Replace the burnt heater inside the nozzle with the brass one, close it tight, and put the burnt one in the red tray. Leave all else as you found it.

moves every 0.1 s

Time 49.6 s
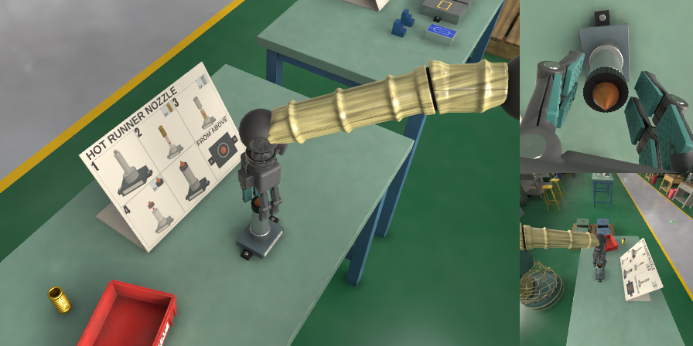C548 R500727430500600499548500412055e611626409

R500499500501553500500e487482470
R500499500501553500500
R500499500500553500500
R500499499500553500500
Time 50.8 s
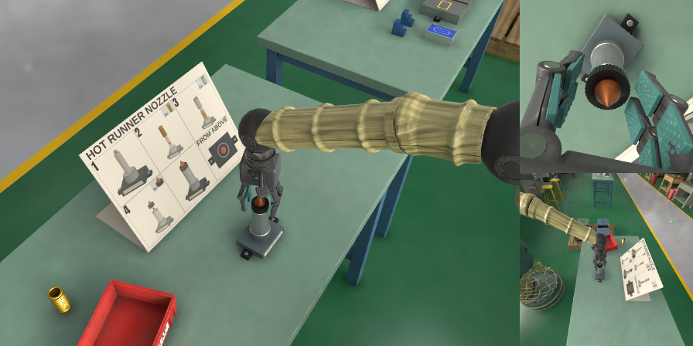C548 R500726430500600500406500534055e585614364

R500500500500553500500e477505468
R500499499501553500500
R500499499501553500500
R500500499500552500500
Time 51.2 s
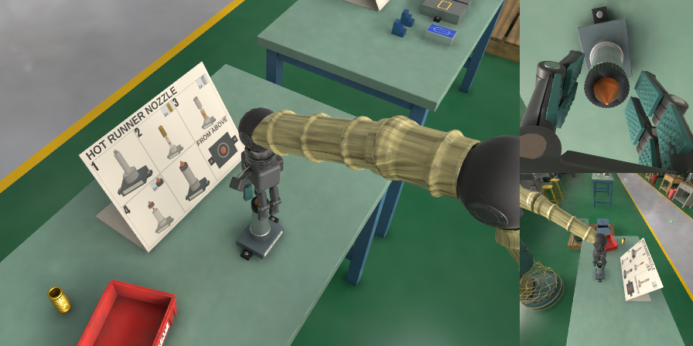C548 R500726430500600500460500591055e574617350

R500501500500553500500
R500500500501553500500
R500499500501549500500
R500500500500531500500
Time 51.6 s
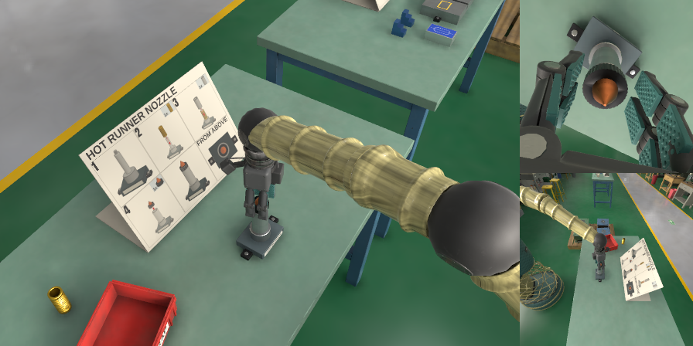C548 R500726430500600500536500593055e564624338

R500500500500511500500
hold
hold
hold
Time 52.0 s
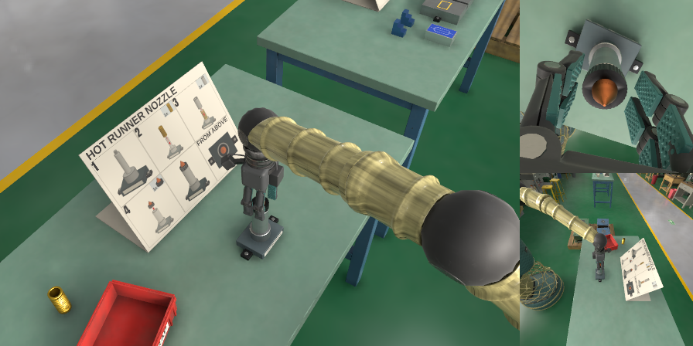C548 R500726430500600500545500589055e563625337

hold
R501500500500500500460
R501500500500500500460
R500499500500500500460
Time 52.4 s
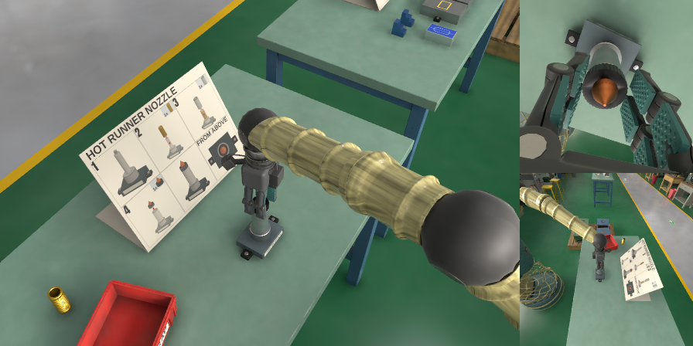C548 R500726430500600500545500589040e563625337

R500500501500500500460
hold
hold
R501500501500488500500
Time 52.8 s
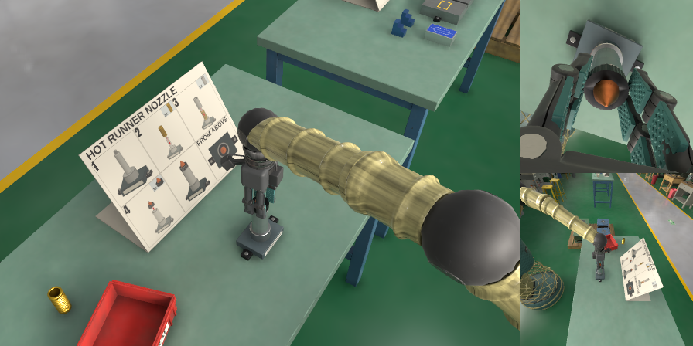C548 R500727430500600500545500589039e563625337

R501500501500466500500
R501500501500452500500e522484525
R501500501500447500500
R501500501500446500500
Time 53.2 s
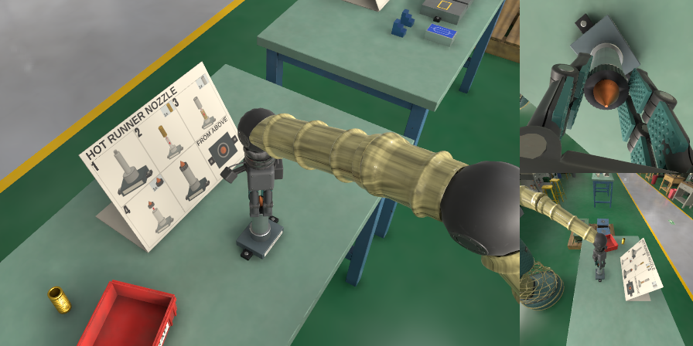C548 R500726430500600500484500599039e571619346

R501500501500445500500
R501500501500446500500
R501500501499446500500
R501500501499447500500e526493538
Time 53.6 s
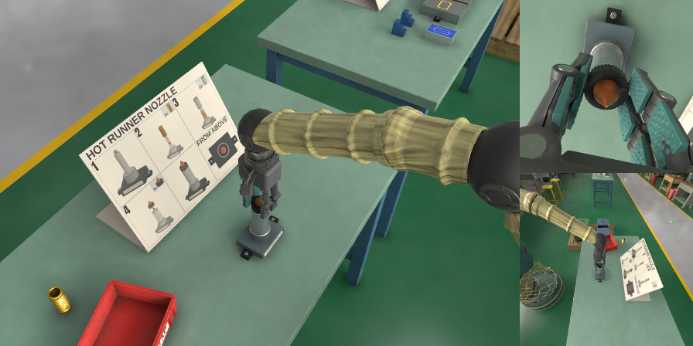C548 R500726430500600500417500556039e581614359

R502500501499446499500
R502500501500447499500
R502500501500447499500e524501539
R502500501499446499500
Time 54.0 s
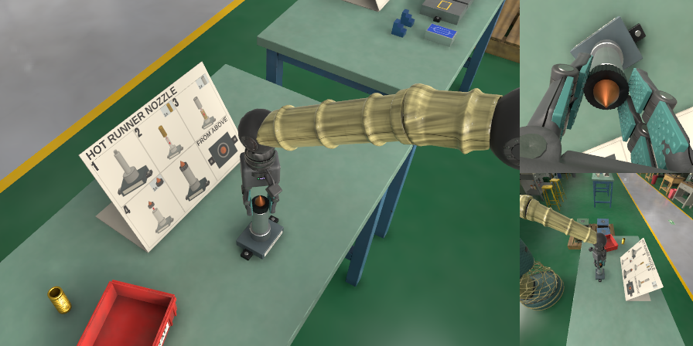C548 R500726430500600501402500479039e592613375

R502500501499447499500
R502500501500447499500
R502500501500447499500
R502500501500447499500
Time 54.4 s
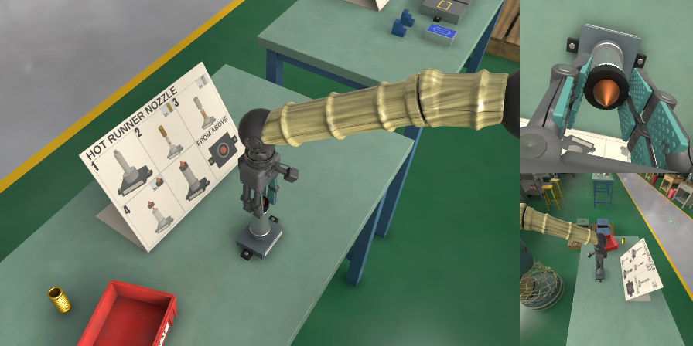C548 R500726430499600500447500415039e602616390

R502500501500446499500e518516537
R502500501500446499500
R502500501500447499500
R501500501500446499500
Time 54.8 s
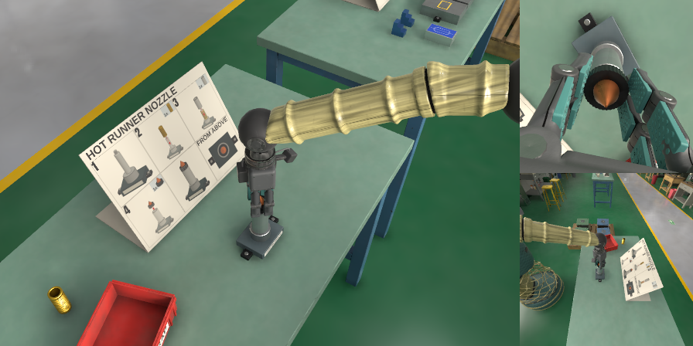C548 R500726429500600500525500403039e609623404

R501501501500446499500e513521532
R501501501500447499500
R501501501500446499500
R501501501499447499500
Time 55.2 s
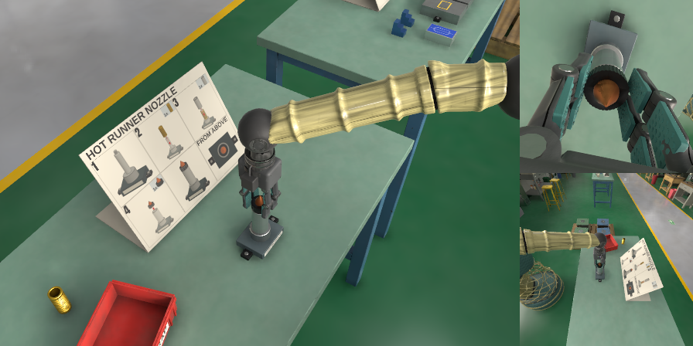C548 R500726429500600500587500451039e614631416

R501501501499446499500e509524525
R501501501500446499500
R501501501500447499500
R501501500500447499500e504521519
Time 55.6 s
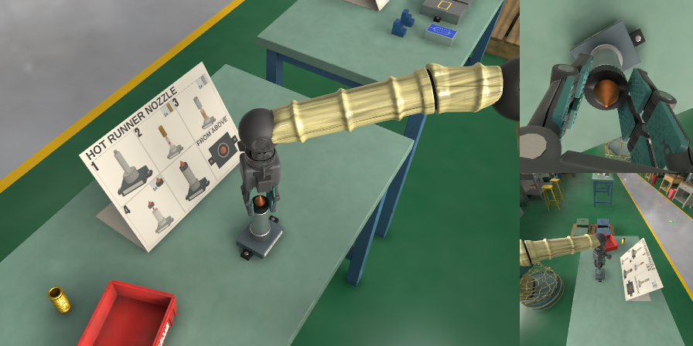C548 R500726429499600500596501529039e617640425

R501501500500446499500
R501501500500446498500
R501501500500446498500
R501501500500458499500e501516510
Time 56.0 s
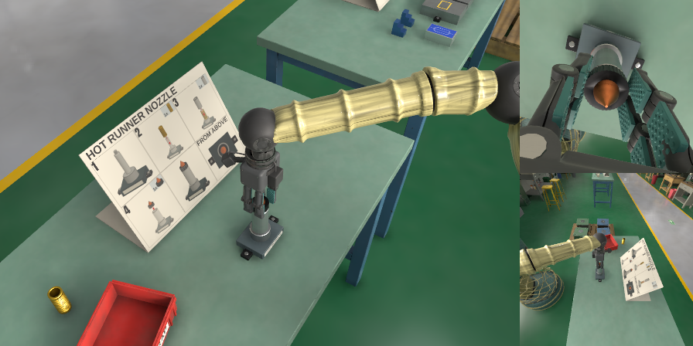C548 R500726429499600500545501589039e619648432

R501501500500480499500
hold
hold
R501501500501501499516
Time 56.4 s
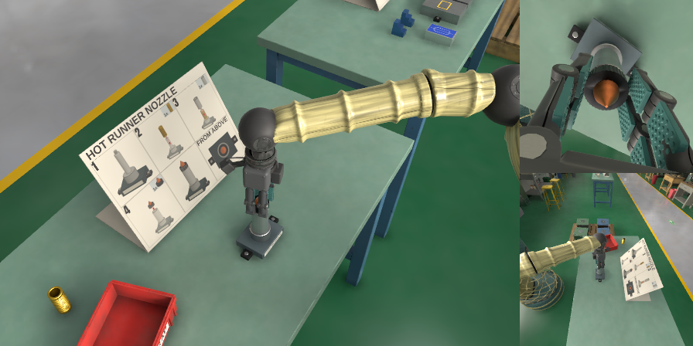C548 R500726429499600499528501596039e619650433

R501501500501506499500
R501501500500524500500
R500500499500543500500
R500498499501552500500e497483488
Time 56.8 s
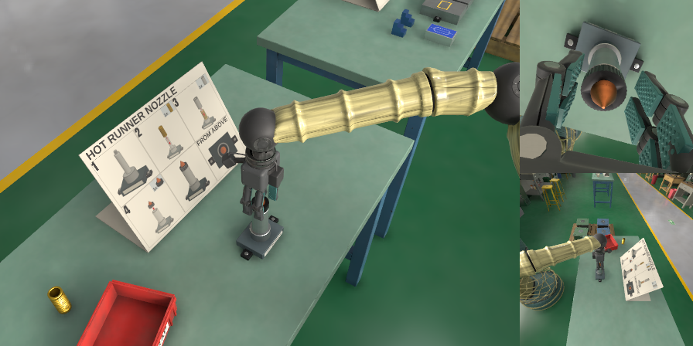C548 R500726430500600499559501581055e619647430

R500499499501554500500
R501500499500554500500
R500499500500553501500
R500498499501553501500e495481482
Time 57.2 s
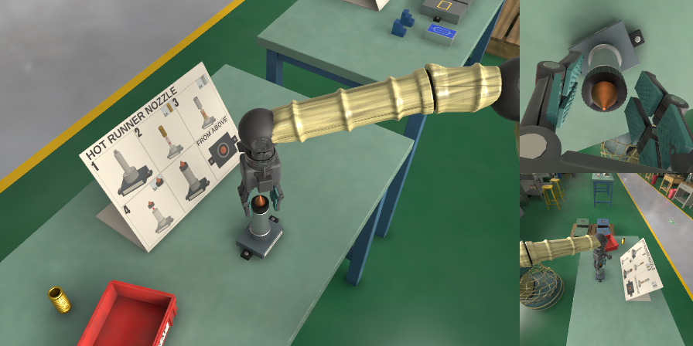C548 R500726430500600499599500513055e617639424

R500498499501553500500
R500500499500553500500
R500499500500553500500
R501499499500553500500e491481476
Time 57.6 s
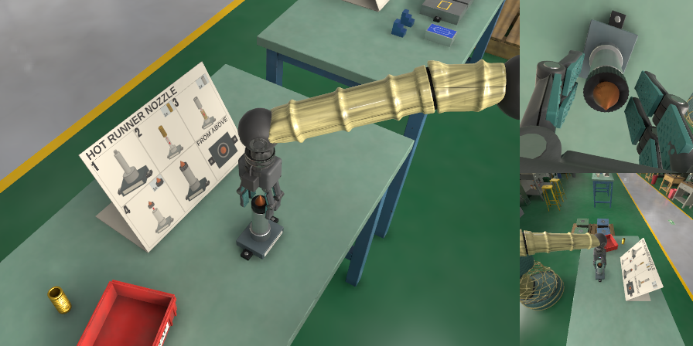C548 R500726430500600500578500437055e613630414

R500499499501553501500
R500499500501553500500
R500499499500552500500e487482472
R500499499500553501500
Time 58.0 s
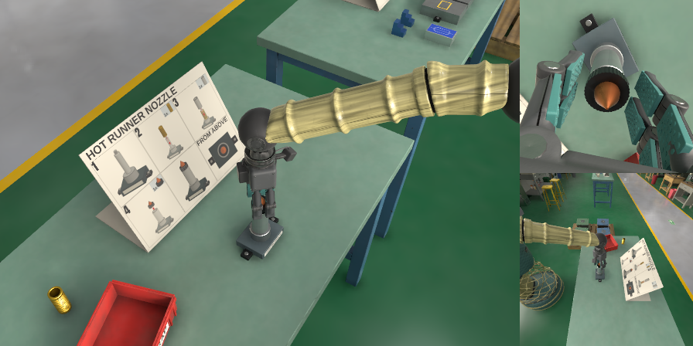C548 R500726430500600500509500400055e608622402

R500499500500553500500
R500499499501553500500e483487467
R500500499501553500500
R501500499500552500500
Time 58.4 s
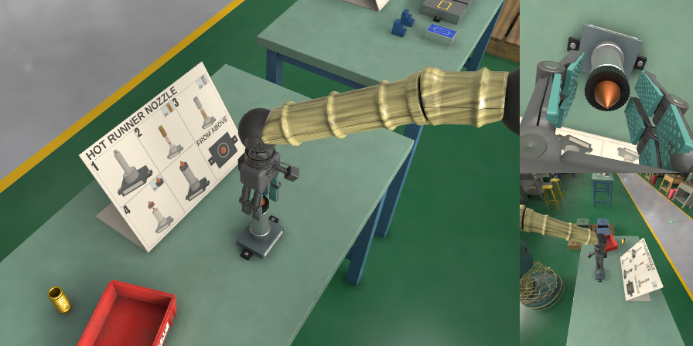C548 R500726430500600500434500425055e601616388

R500499499500552500500
R499499499501552500500
R500499499501553500500
R500499499500553500500
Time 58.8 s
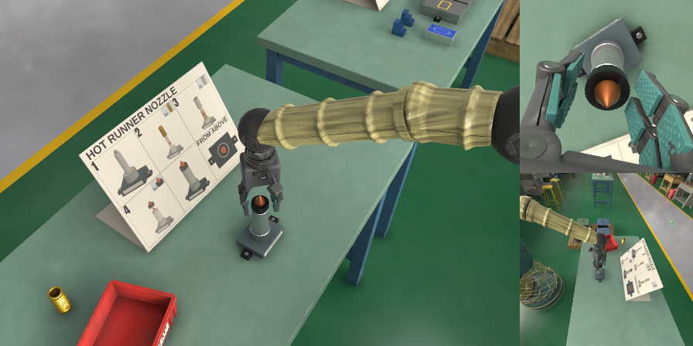C548 R500726430500600500400500495055e591613372

R500500500500553500500e479501467
R500500500501553500500
R500500499501552500500
R500499499500552500500
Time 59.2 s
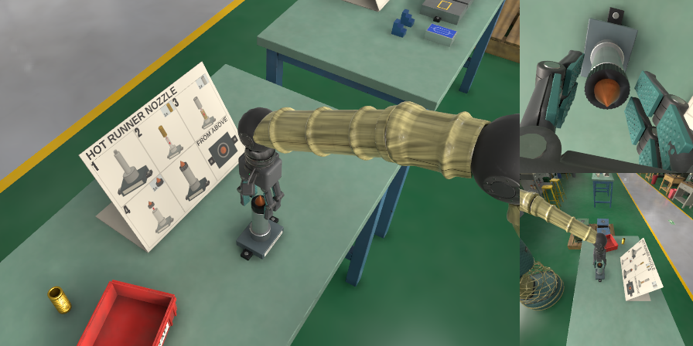C548 R500726430500600500427500569055e580614357

R500500500500552500500
R500500500501552500500
R500500499501553500500
R500499499501553500500
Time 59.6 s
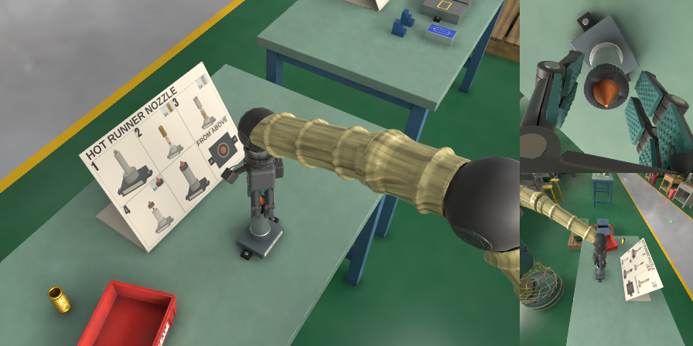C548 R500726430500600500498500600055e570620344

R500500500500550500500e481515477
R500500500500530500500
R501500500500510500500
hold
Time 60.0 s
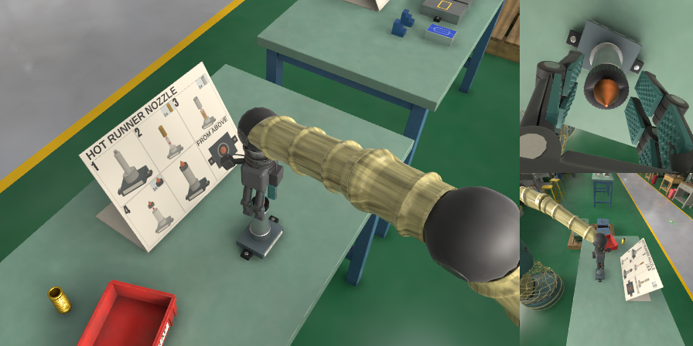C548 R500726430500600500545500589055e564624338

hold
R500500500500500500460
R500500500500500500460
R500499499500500500460
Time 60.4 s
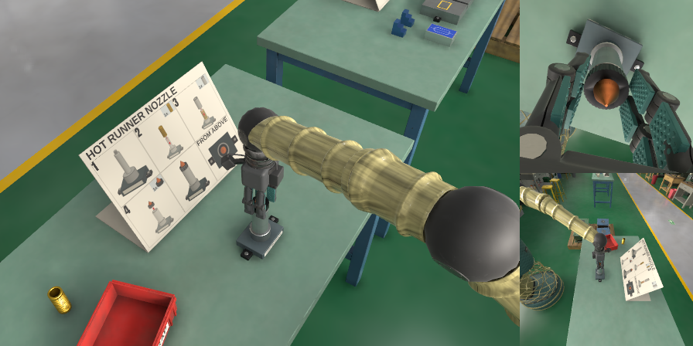C548 R500726430500600499545501589040e564624338

R500499499500500500460
R500500500501496500490
R500500500501477500490
R500499500500457500490
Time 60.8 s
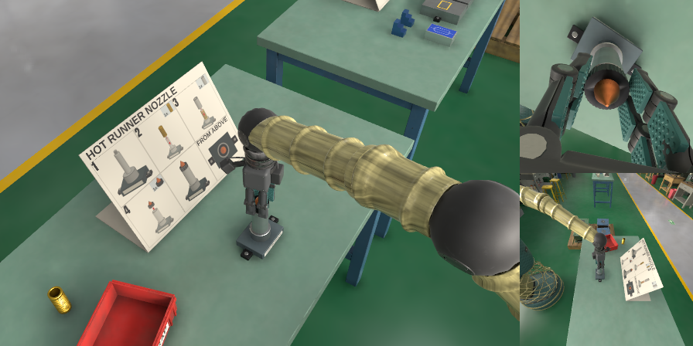C548 R500726430500600500523500597040e566623339

R500499500500448500500
R500499500500447500500
R500499500499447500500
R500500500499447500500
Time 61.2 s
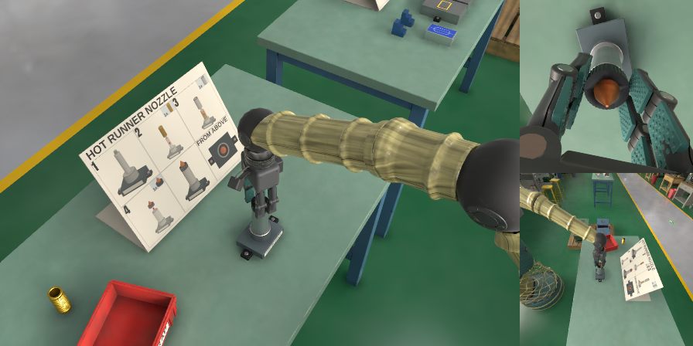C548 R500726430500600501446499584040e575616351

R500500500499447500500e526490536
R500500499499447500500
R500500499499446499500
R501500499499446499500
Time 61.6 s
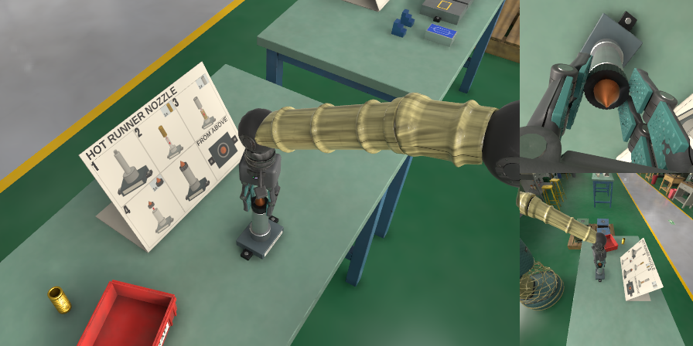C548 R500726430500600501402499519040e586613365

R501500499498447499500e525501541
R501500500498447499500
R501500500499447499500
R501500499500448499500
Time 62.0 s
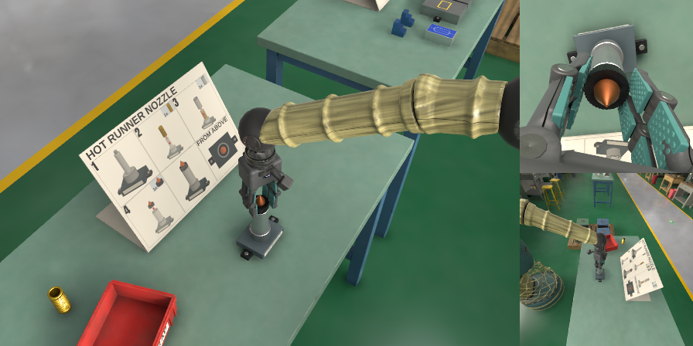C548 R500726430499600500419499442040e597614381

R501500499500447499500e520510538
R501500499500447498500
R502500500500446499500
R501500500500447499500
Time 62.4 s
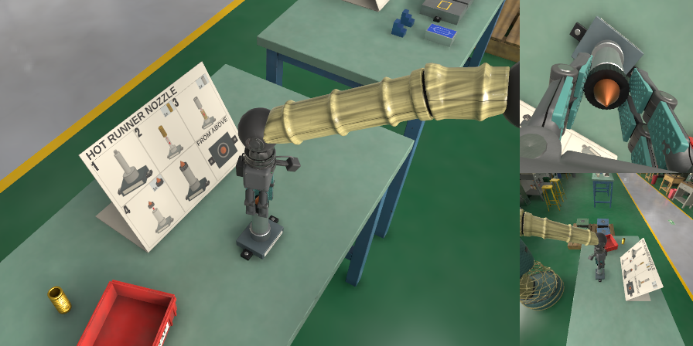C548 R500726430499600500485500401040e605618396

R502500500500447499500
R502500500500446499500e515520533
R502500500500447499500
R501500501500447499500
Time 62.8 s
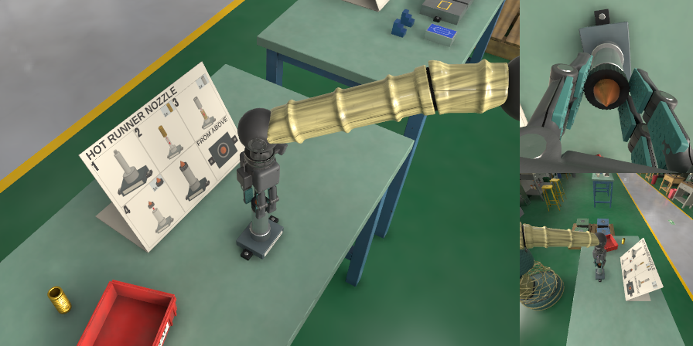C548 R500726429500600500561501421040e612626409

R501500501499447499500
R501500501499447499500e510523528
R501500501500447499500
R501499501500447499500
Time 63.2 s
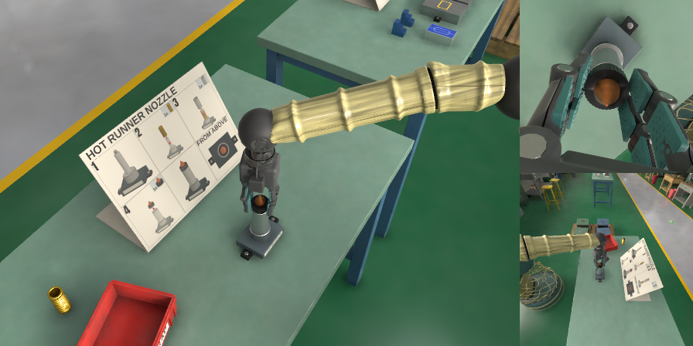C548 R500726429499600500599501490040e616635420

R501499501500447499500
R501498501500447499500e505521519
R501497501500447499500
R500497501500446499500
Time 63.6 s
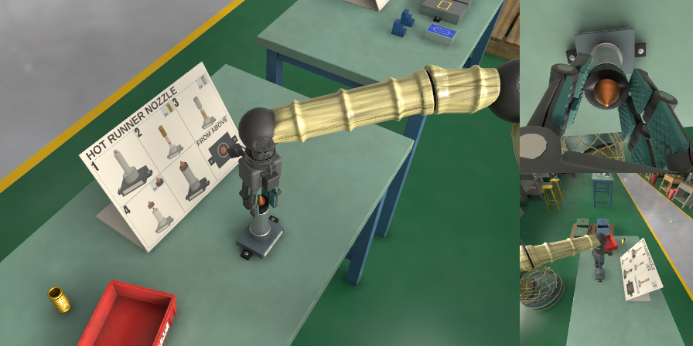C548 R500725429500600500576501565040e619644428

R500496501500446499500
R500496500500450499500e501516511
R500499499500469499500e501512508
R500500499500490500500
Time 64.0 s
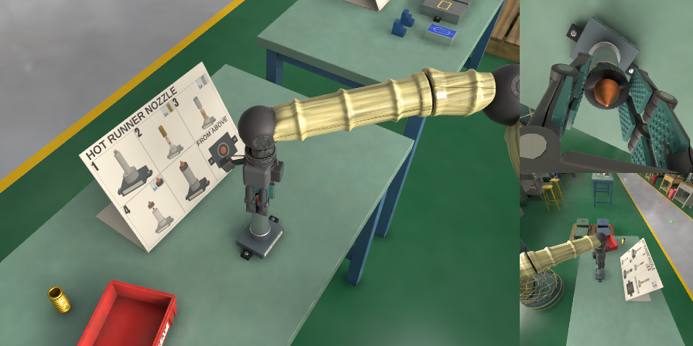C548 R500725430500600500528500596040e619650433

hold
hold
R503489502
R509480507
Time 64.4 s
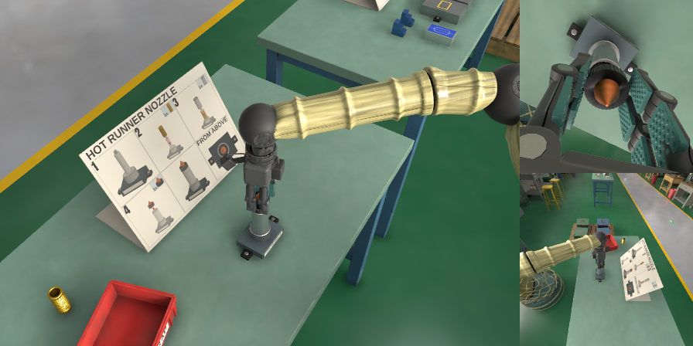C548 R501722431500600500528500596041e620650433

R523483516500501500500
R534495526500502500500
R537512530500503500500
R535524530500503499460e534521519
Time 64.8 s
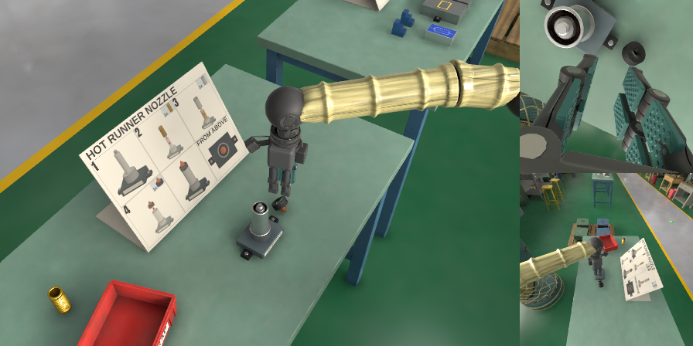C548 R515722441499600500531500595030e633652438

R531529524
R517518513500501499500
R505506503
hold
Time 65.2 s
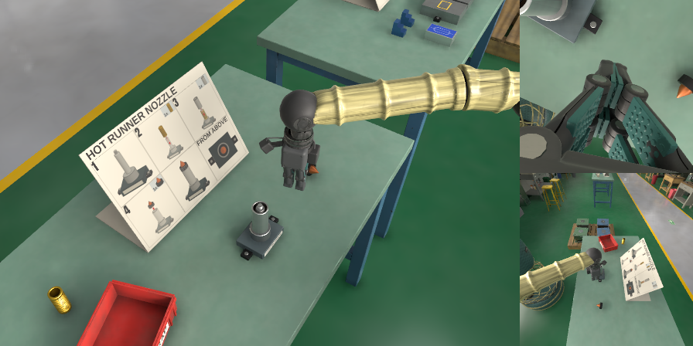C548 R521729446500600500533500595000e641658442

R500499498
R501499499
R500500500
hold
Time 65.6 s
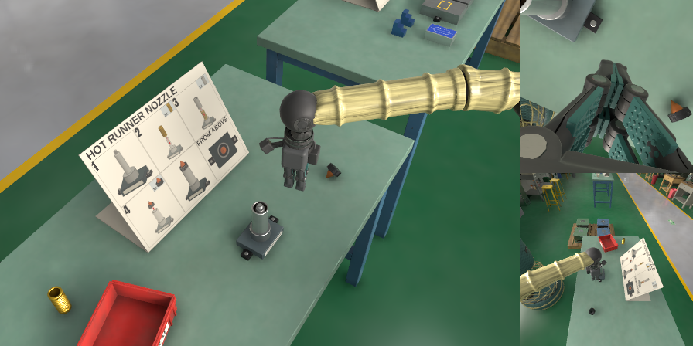C548 R521729446500600500533500595000e641658442

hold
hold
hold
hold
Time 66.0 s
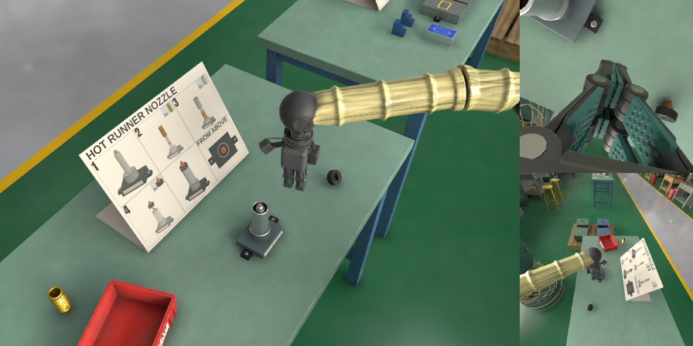C548 R521729446500600500533500595000e641658442

hold
hold
R506502505498502497540
R512506512496505493540
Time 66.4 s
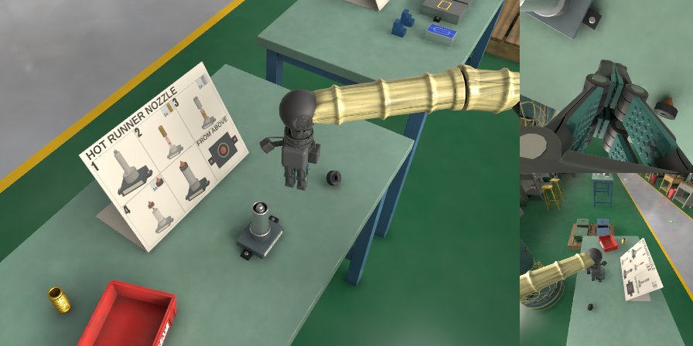C548 R523730448503600498535501594003e641658442

R517511519494508490540
R521513522493509487540
R523513523492510486529
R524513524492510486500
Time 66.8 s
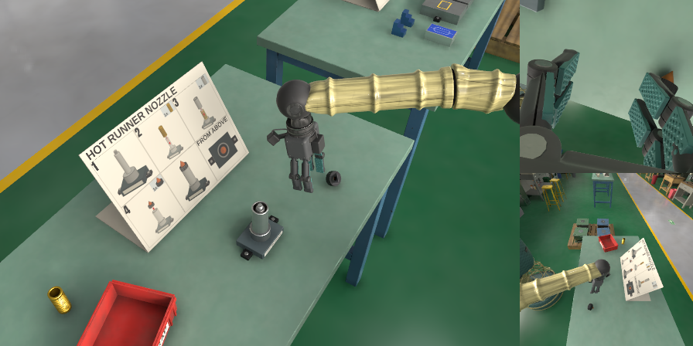C548 R532735457520597485548504588067e638661443

R524513524492510486500
R524513524492510485500e488513504
R523513524492510485500
R523514524492510486500
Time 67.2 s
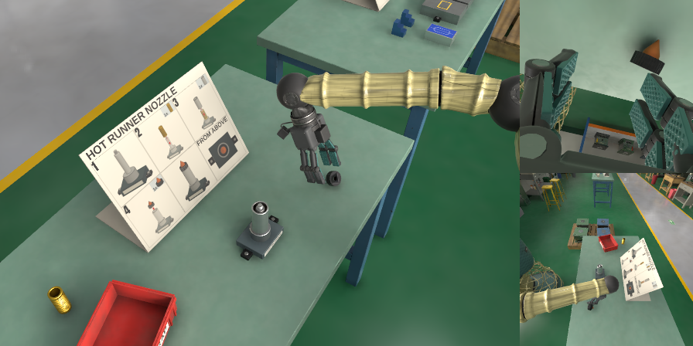C548 R543741468536588468561503579066e633666445

R522516522493509487500
R520520519494508488500
R511525512496505492500
R504528504
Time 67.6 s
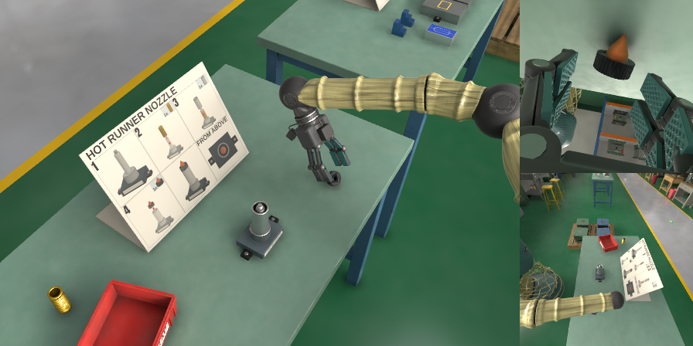C548 R549751475544579457569501572066e628672446

R501522500
R501513499501500500500
R500505498
hold
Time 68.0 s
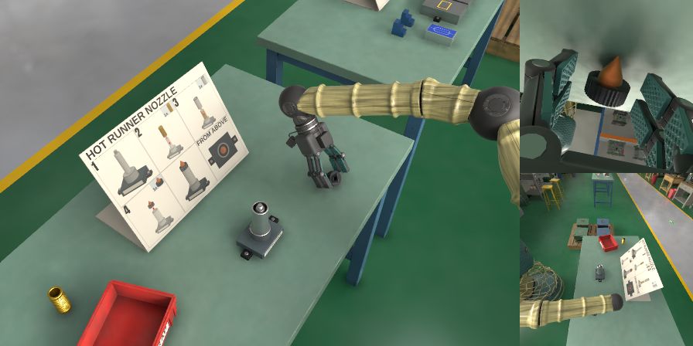C548 R550757476544579457569500572066e626675447

hold
hold
hold
hold
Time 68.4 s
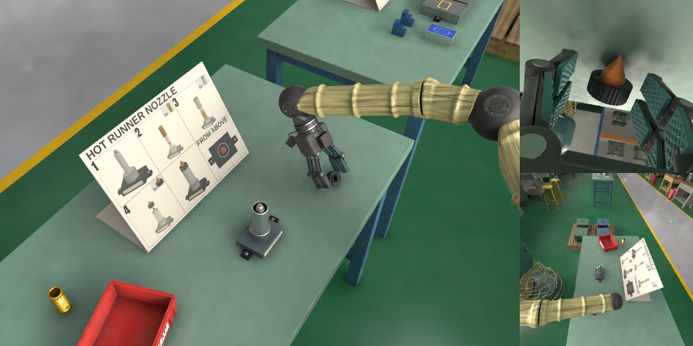C548 R550756475544579457569500572066e626675447

R501500500500500500460
R501500500500500500460
R500500500500500500460
R499499499500500500460
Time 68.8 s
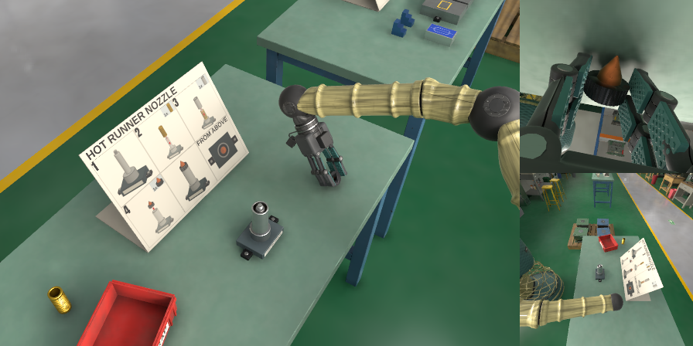C548 R550757476544579457569500572040e626675447

R500499498500500500490
R500499498500500500490
R500499499500500500490
hold
